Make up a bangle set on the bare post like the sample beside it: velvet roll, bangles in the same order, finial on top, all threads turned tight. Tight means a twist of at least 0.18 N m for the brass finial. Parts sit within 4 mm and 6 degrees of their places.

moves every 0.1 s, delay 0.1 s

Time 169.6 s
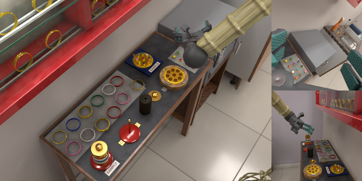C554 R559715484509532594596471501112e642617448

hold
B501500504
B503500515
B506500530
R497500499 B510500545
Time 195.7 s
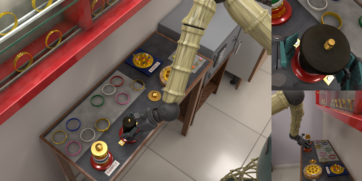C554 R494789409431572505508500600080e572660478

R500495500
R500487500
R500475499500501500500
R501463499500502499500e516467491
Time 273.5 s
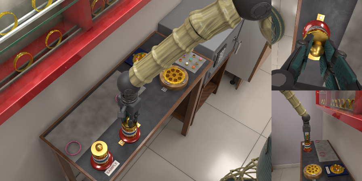C554 R496768409500600499428500569025e578622411

hold
hold
R500499499500499500515
hold
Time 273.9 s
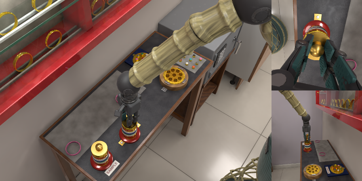C554 R496768409500600499435500576025e578622407

hold
hold
R500500500500496500500
R500500500501477500500
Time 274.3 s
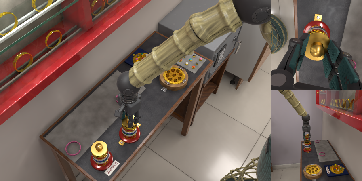C554 R496768408500600499434500575040e578622407

R501499500501457500500
R501499500500449500500e501502543
R500498500500447499500
R500499500500447499500e500507544
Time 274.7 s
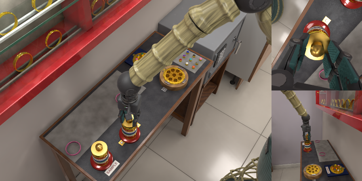C554 R496768408500600500402500521040e578622419

R500500499500448500500
R500500500500448500500e500512543
R500500500500447500500
R500500500500447500500
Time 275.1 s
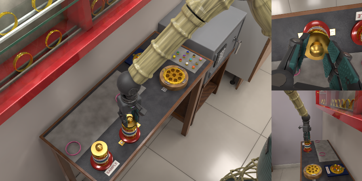C554 R496767408500600500418500443040e578626438

R500500500501447499500e499518539
R500499499501447499500
R500500500500448500500
R501501499500448500500e500522535
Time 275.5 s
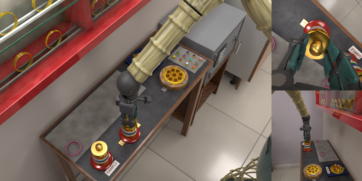C554 R496767408500600500486500401040e577633454

R500500499500447500500
R500500500500447499500
R500500500500447499500e499523526
R500500499500448500500
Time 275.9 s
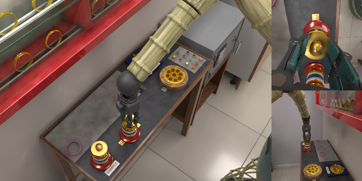C554 R496767409500600500562500422040e577643468

R500501499500447500500e499523523
R500501499500447500500
R500501500500448500500e499522519
R500501500500447500500
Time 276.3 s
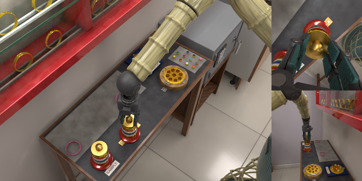C554 R495767409500600500600500492040e576653478

R500501500500447500500e499520515
R500501499500447500500
R500501499500450500500e499518512
R501501499500466500500
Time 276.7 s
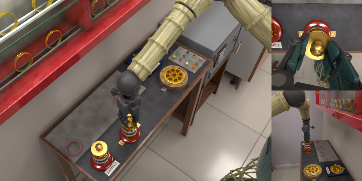C554 R495767409500600500575500567040e575662485

R500500500500483500500
R500500500
R500500500500499500500
hold
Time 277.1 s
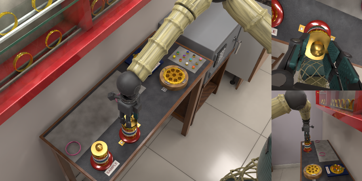C554 R495768409500600500556500583040e575665487

R500500500500500500476
hold
hold
hold
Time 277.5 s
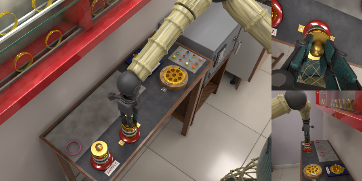C554 R496768409500600500556500583025e575665487

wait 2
R500499499500512500500e500498498
R500500499500533500500
R500500499500547500500e500485489
R500500499500551500500
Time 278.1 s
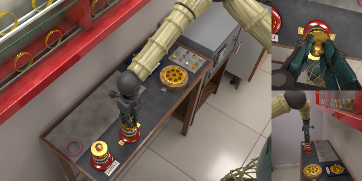C554 R496768409500600500574500567025e575663486

R500500499500553500500e500481486
R501500499500554500500
R501500499500553500500e501480483
R501500499500553500500
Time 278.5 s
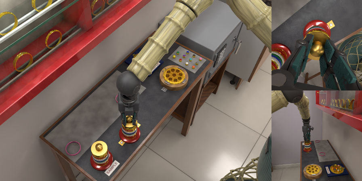C554 R495768409500600499600500493025e576655480

R501500499500554500500e500479479
R501500499501554500500
R501500499500553500500e500478474
R501500499500553500500
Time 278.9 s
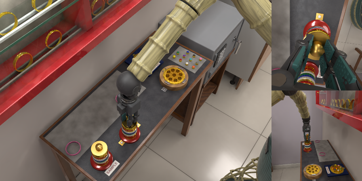C554 R495768409500600500562500422025e576645470

R501500499500553500500e500478470
R501500499500554499500
R501500499500554499500e500479465
R501500499500553500500
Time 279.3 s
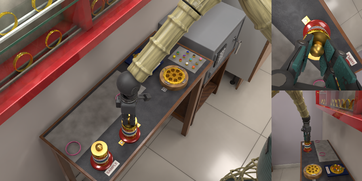C554 R495768409500600499485499401025e577636458

R501499499501553500500e501481461
R501499499501554500500
R501499499500554500500
R501499499500553500500e500487459
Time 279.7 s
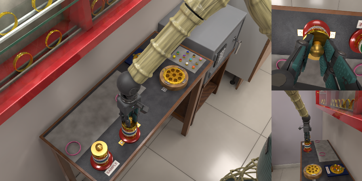C554 R496768409500600499417499444025e577628441

R501499499500553500500
R501499499500553500500
R501499499500553500500e500494457
R501499499500553500500
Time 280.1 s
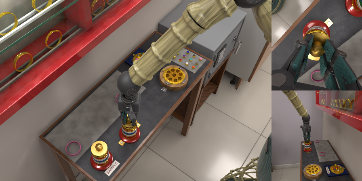C554 R496768409499600499403500522025e578623423

R501499499500543500500
R501499499501522500500
hold
hold
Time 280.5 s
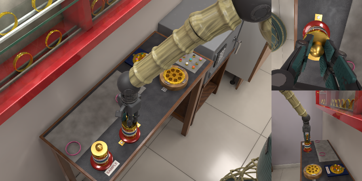C554 R496769409499600499433500574025e578622409

R501499499500499500515
hold
hold
hold
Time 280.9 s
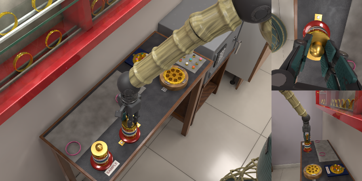C554 R496768408499600499433500574038e578622409

R500500500500497500500
R500500500500479500500e500501519
R500499500501459499500e500502536
R500498501501449499500
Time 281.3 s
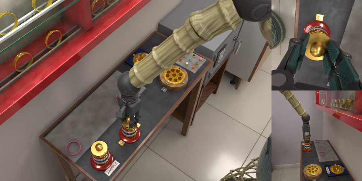C554 R496768408499600500423500564040e578622412

R500498501500447500500
R500499499500448500500
R500500499500447500500e499511544
R500500500500447500500
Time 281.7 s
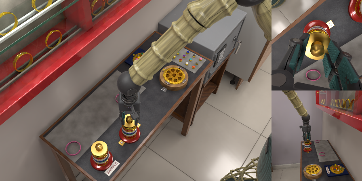C554 R496768408500600500401500490040e578624430

R500500501500448499500
R500499500500448499500e499517540
R500500499500447500500e499520541
R500501500500447500500
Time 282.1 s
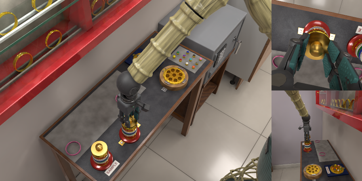C554 R496767408500600500439500420040e577630448

R500500500500448500500e499521534
R500500499500448500500
R500500499500447500500e499523530
R500500500500447500500
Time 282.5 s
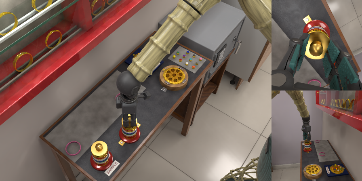C554 R496767409500600500516500401040e577639463

R500500500500447500500e499523525
R501500499501447500500e499524524
R500500499501447500500
R500501499500448500500
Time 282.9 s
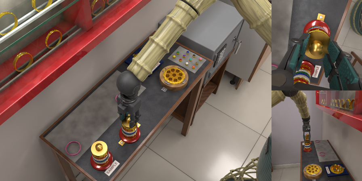C554 R496767409500600500583500445040e576650475

R500501499500447499500e499522519
R500501500500447499500
R500501500500447500500e499520515
R500501499500447500500
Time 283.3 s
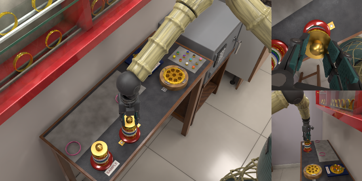C554 R495767409500600500597500523040e575659482

R500501500500449500500e500518512
R500501499500464500500
R501501500500482500500
hold
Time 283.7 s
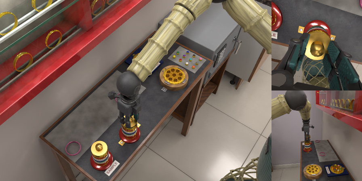C554 R495768409500600500559500581040e575666487

R500500499500499500500
R500500500500500500476
R500500500
hold
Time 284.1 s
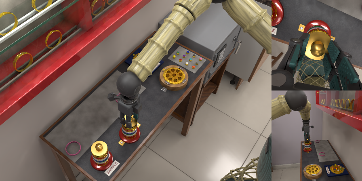C554 R496768409500600500554500584038e575666487

hold
R500499499500502500500
R500499499500519500500e500496498
R500500499500539500500
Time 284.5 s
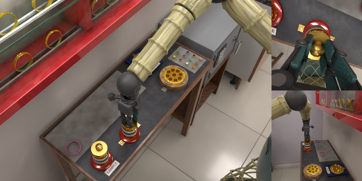C554 R496768409500600500556500583026e575666487

R500500499500548501500e501485491
R500500499500549501500
R500500499500549500500
R500500499500549500500e501482486
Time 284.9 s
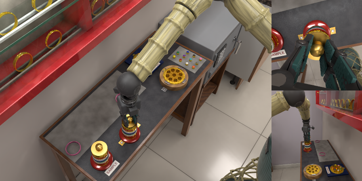C554 R495768409500600500595500531026e575660483

R501500499500549500500
R501500499500550500500e501481484
R501500499500550500500
R501500499500549500500e500479480
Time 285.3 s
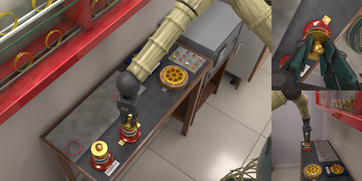C554 R495768409500600499590500457026e576652477

R501500499501549500500e500480479
R501500499501550500500
R501500499500550500500
R501500499500549500500e501479472
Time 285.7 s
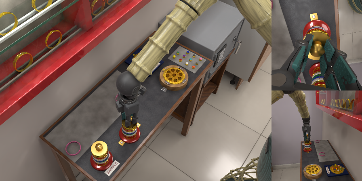C554 R495768409500600499535499406026e576643468

R501500499500549500500
R501500499500549499500e500481468
R501500499500549499500e500482468
R501500498500549500500
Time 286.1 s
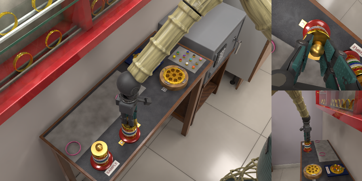C554 R495768409500600499461499408026e577634455

R501500498501549500500e500484463
R501500498500549500500
R501500498500549500500
R501500499500549500500
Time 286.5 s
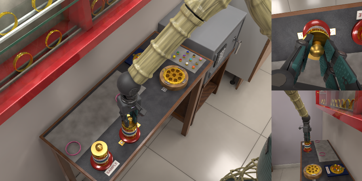C554 R496769409499600499408499460026e577627439

R501499498500550500500e500491462
R500499499500549500500
R500499499500543500500
R500499499500535500500
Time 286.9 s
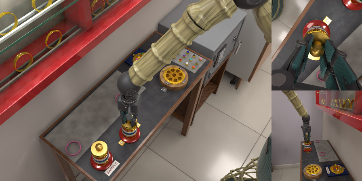C554 R496769409500600500406500535026e577623422

R500499499500526500500
R500499499500519500500
R500499499500510500500
R500499499500504501500
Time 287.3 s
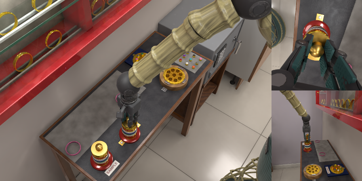C554 R496769409500600500428500570026e577622412

hold
hold
R500499499500514500500e500500491
R500499499500526500500
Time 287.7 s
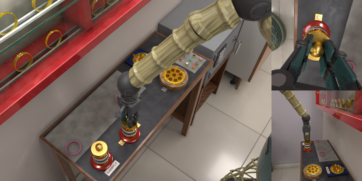C554 R496769409500600500431500572025e578622411

R500499499500520500500
hold
hold
R500499499500500500525
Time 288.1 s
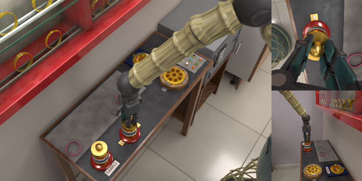C554 R496769409500600500452500587025e578622405

hold
hold
hold
R501499501500500500520
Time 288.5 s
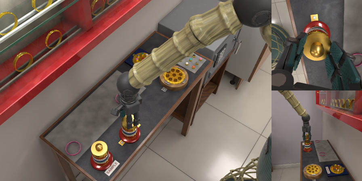C554 R496768408500600500452500588050e578622405

R501493500
R500484500500499501500
R500477500501497505500
R501472500503494510500e525479499
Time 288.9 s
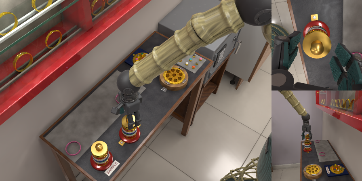C554 R496765408499600500451500587071e580620405

R504471500503492513500e531475499
R508472500503491514500e534474499
R514478500504491514500e534476499
R518484500504491515500e533479499
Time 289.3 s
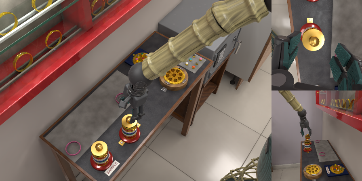C554 R497753409481598503443487581071e593610405

R522487499503490515500
R526488499503490514500
R529488500504491514500
R529488500504491515500
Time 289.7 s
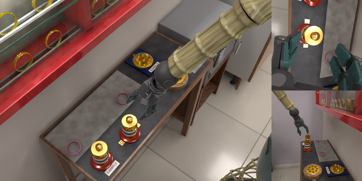C554 R507747408458591503437469571071e607601405

R527489499503491514500
R523491500503492512500
R517494500502495509500
R511496499501497505500
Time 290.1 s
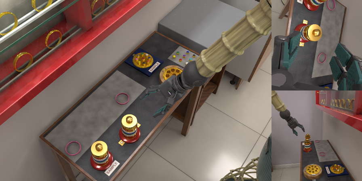C554 R519742409439580500437452560071e620595406

R505498499501498502500
hold
R500500500500500500500
hold
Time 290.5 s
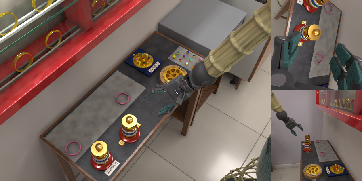C554 R522741409435576499437448558071e623594406

hold
hold
hold
hold
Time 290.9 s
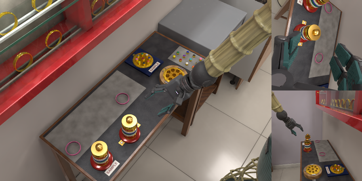C554 R522741409435576499437448558071e623594406

hold
hold
hold
hold
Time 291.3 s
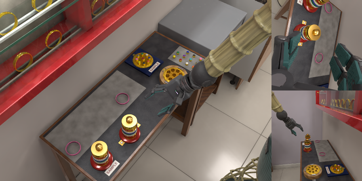C554 R522741409435576499437448558071e623594406

hold
hold
hold
hold
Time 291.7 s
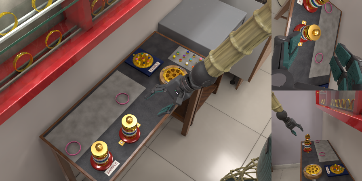C554 R522741409435576499437448558071e623594406

done
